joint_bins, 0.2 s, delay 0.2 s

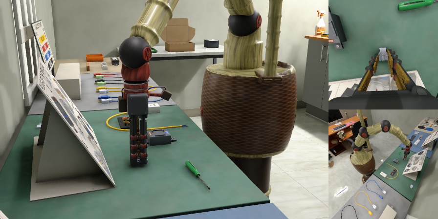R joints -54 41 26 66 0 45 43, 442 576 25, 1 1 -100, -19 98 1, 28. Torso joints 241. Base. Camera 377 1470 419, -1 -96 -29, -100 1 -1

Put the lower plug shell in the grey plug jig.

130 113 131 141 128 128 166 44 128 128 128 128
